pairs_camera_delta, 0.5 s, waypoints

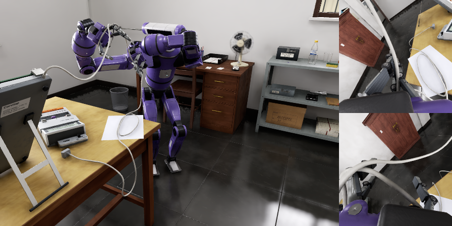R -235 -301 1115, 73 52 -45, -57 82 3, 108. L -174 -232 1338, 14 68 -72, -91 38 19, 0. Camera 1376, 1 -92 -40

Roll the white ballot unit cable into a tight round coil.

R: position x=+54 y=-47 z=-15 rotation rx=-1.0 ry=-2.3 rz=-13.7 grip=+1 | L: position x=-35 y=+50 z=-52 rotation rx=+0.3 ry=-0.8 rz=+13.4
